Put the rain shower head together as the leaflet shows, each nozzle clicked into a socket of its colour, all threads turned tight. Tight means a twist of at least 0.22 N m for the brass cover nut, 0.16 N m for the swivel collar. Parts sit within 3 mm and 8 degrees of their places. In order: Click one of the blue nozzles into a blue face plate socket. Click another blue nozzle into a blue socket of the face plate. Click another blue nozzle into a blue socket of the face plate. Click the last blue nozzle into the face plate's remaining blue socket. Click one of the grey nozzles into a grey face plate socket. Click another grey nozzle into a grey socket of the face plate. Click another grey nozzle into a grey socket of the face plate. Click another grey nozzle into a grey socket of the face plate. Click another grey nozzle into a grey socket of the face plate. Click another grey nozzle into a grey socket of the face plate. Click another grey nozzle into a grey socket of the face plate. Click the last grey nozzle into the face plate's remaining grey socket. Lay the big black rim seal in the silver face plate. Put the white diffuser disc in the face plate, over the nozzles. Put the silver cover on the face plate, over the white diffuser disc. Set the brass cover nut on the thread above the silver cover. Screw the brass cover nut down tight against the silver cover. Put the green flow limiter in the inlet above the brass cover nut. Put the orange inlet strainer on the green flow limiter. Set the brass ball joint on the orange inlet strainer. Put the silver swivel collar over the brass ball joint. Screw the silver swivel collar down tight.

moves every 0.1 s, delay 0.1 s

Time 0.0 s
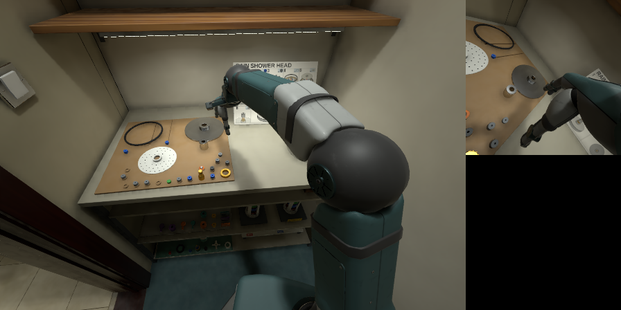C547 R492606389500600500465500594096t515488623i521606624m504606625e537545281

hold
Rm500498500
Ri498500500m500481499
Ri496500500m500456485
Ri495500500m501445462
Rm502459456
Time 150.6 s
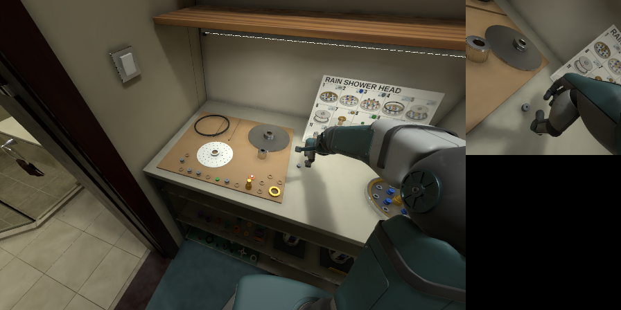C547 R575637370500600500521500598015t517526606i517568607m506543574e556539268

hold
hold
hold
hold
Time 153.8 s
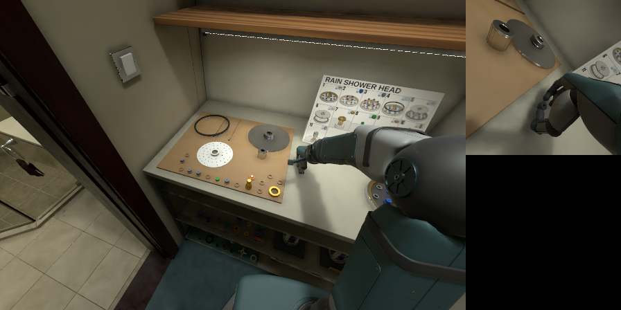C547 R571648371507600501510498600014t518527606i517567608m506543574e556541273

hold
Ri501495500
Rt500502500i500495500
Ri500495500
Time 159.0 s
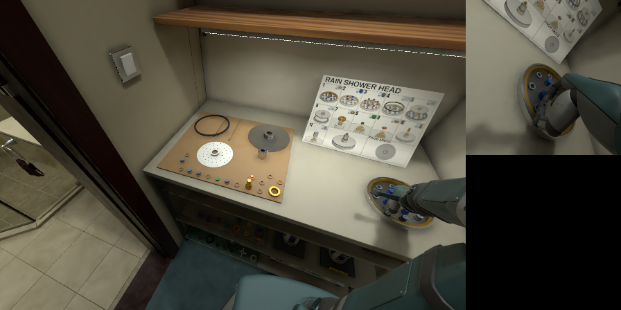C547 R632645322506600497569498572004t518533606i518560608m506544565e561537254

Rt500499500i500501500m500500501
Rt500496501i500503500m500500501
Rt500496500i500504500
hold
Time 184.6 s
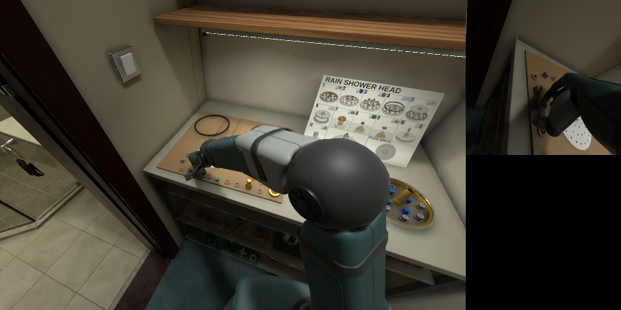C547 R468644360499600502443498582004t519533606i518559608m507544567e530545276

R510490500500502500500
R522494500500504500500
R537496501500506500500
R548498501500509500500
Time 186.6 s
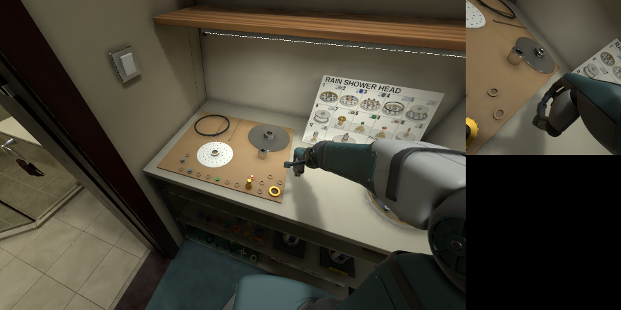C547 R564638358500600502516498599004t518533606i518559608m507544565e552537256

R557499491500513499500
R556499491500513499500
R557499490500513499500
R557499489500513499500
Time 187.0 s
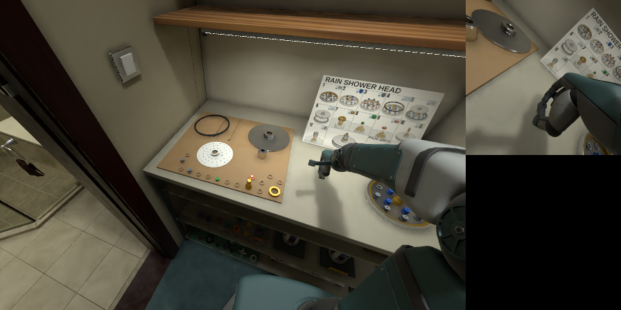C547 R587638355500600502535498594004t518533606i518559608m507544565e555537256

R556500488500513499500
R557500489500513499500
R557499489500512499500
R556499488500511499500
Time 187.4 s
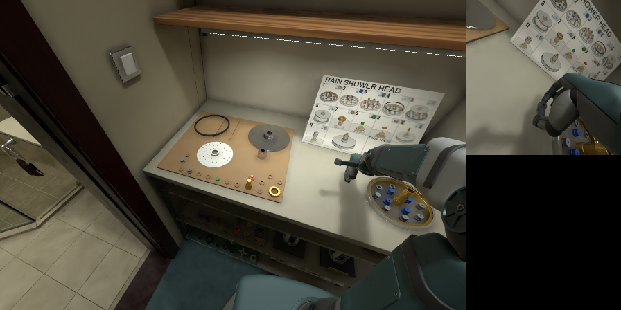C547 R610638351501600502552498585004t518533606i518559608m507544565e559538259

R556499488500511499500
R553500489500510499500
R548500490500509499500
R536502492500507500500
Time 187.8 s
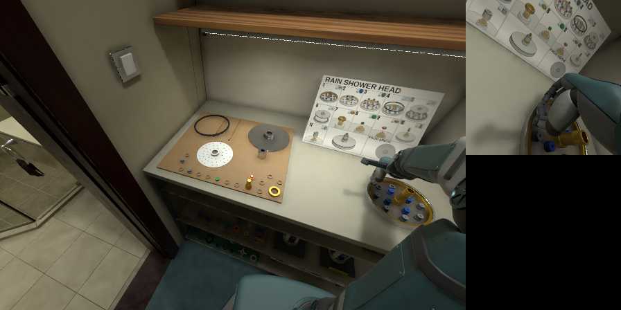C547 R632637346502600502565497576004t518533606i518559608m507544565e565539263

R521507494500504500500
R510508496
R504504498
hold
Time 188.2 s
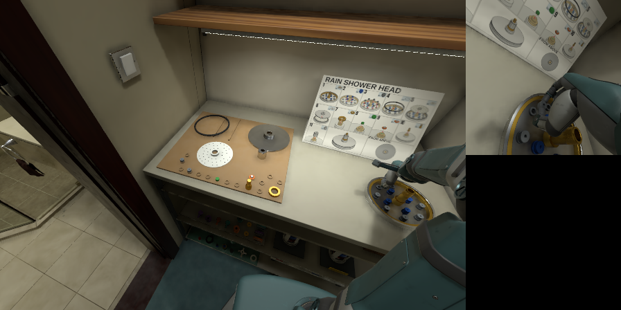C547 R640640345502600502569498573004t518533606i518559608m507544565e570541266

hold
hold
hold
Ri501495497m500501499
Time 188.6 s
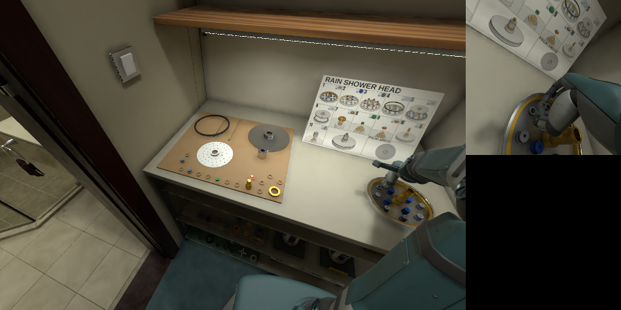C547 R640640344502600502569497573004t518533606i518559608m507544565e570541266

R500500500500500500500
hold
hold
R500506500
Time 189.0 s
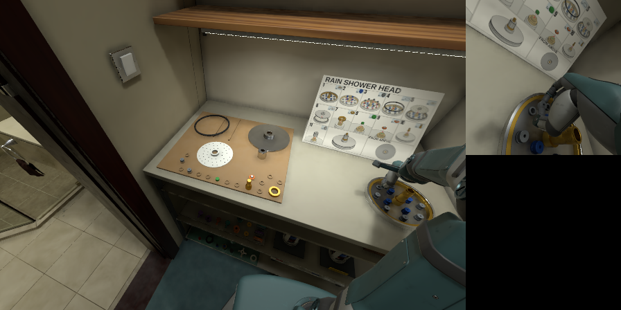C547 R640640344502600502568497573004t518533606i518559608m507545564e570541266

R499511500
R499512500
R500510500
hold
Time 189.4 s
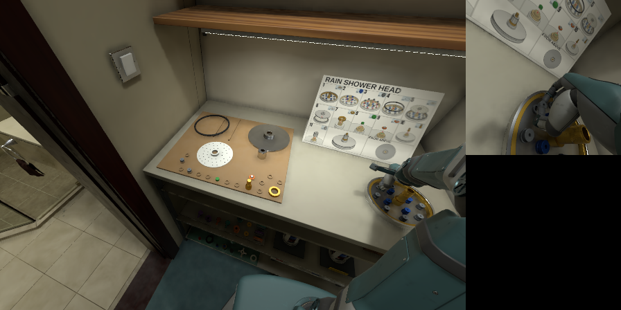C547 R640644344502600502568497573004t518533606i518559608m507545564e572542267

R500502500
hold
hold
Rt500501499i501497498
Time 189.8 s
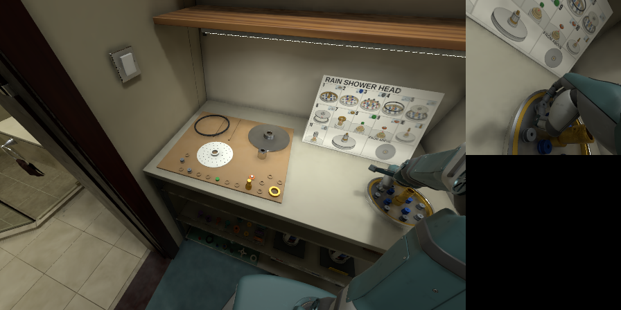C547 R640645344502600502568497573004t518533606i518559608m507545564e572542268

Rt500501500i500499500
Rt500499500i500501500
Rt500496501i500503500
Rt500496500i500504500
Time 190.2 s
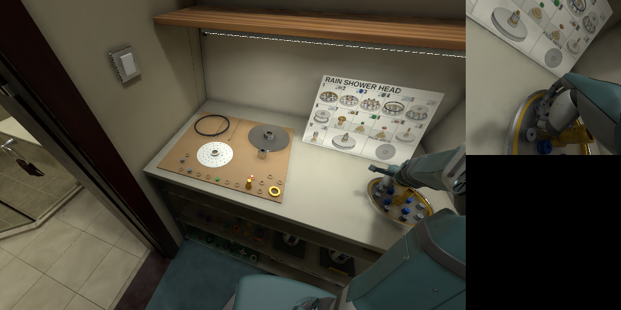C547 R640645344502600502568497573006t518532606i518561608m507545564e572542268

hold
Ri499502500m500499504
Rm500499507
R500499500t500501500m500499507
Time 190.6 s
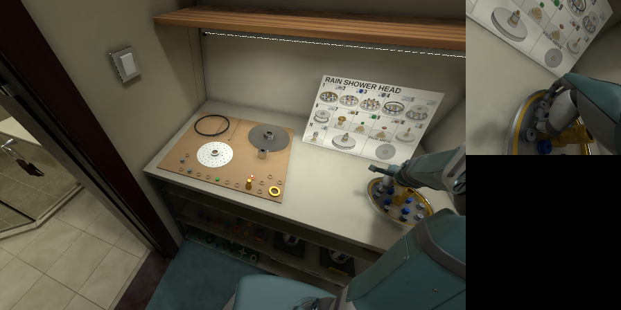C547 R640645344502600502568497573011t518528607i518564608m507544566e572542268

R500496500m499500506
R500493500
R500492499
R500493498500501500500m500500501
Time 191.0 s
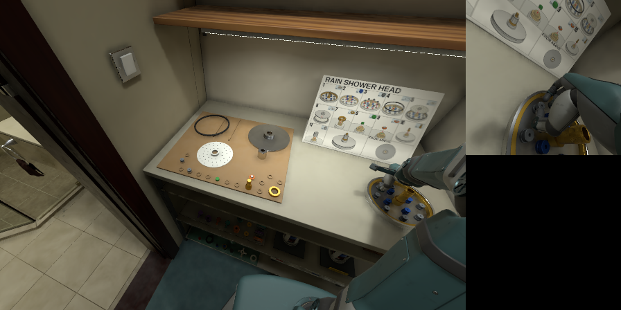C547 R640643344502600502568497573010t518529607i517565608m506543573e572542267

R501496499
hold
R500500500m500500501
hold
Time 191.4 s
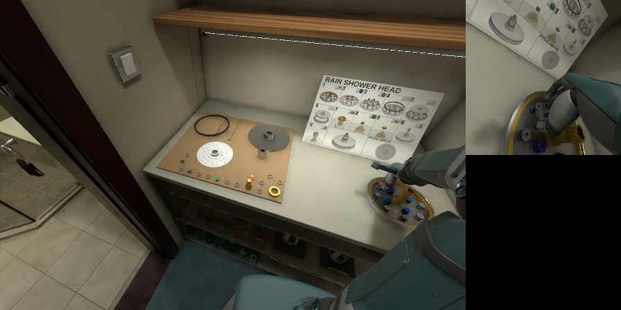C547 R640642344502600502569497572010t518529607i517565608m506543574e571541266

Rt500505500i501495500
hold
Ri501494500
Ri500494500
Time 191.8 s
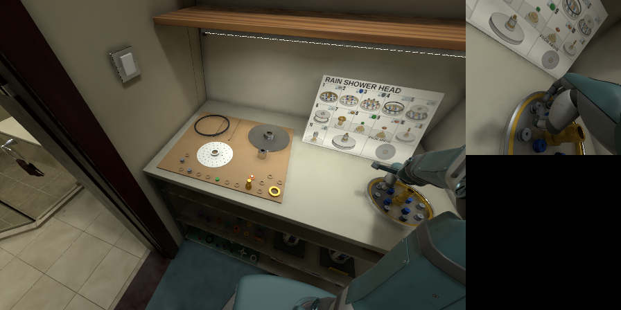C547 R640641344502600502569497572004t518533607i518561608m506543574e571541266

Ri500494500
Rt500501500i501494500
Rt500503500i501495499
hold
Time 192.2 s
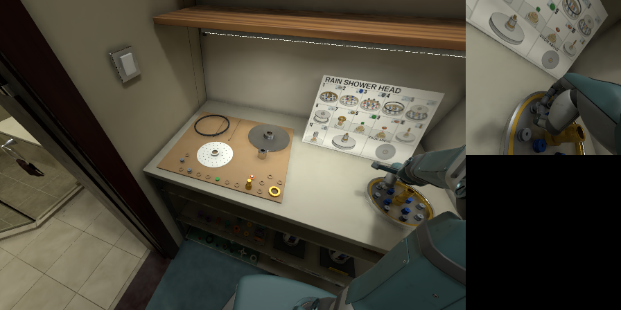C547 R640641344502600502569497572000t518535607i519554609m506543574e571541266

Rt499504500
R500502500i500499500
R500505499t500504500
R500507499t500505500
